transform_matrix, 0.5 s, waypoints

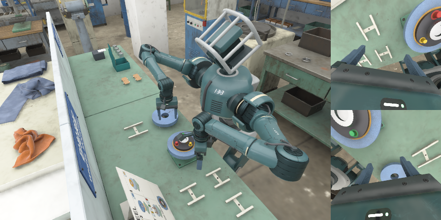R 312 -112 174, 1 1 -100, 91 -41 0, 77. L 312 198 178, 1 0 -100, -59 -81 -1, 110. Base. Camera 659 649 912, -31 -71 -63, -89 45 -6
right matrix: 0.406 0.914 0.010 0.312 0.914 -0.406 0.012 -0.112 0.015 0.005 -1.000 0.174; gripper: 0.077
left matrix: 0.806 -0.591 0.008 0.312 -0.591 -0.806 0.005 0.198 0.003 -0.008 -1.000 0.178; gripper: 0.110
base: 0.000 0.000 0.000

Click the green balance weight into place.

right matrix: 0.406 0.914 0.011 0.314 0.914 -0.406 0.013 -0.116 0.016 0.005 -1.000 0.175; gripper: 0.110
left matrix: 0.806 -0.591 0.008 0.312 -0.591 -0.806 0.005 0.198 0.003 -0.009 -1.000 0.177
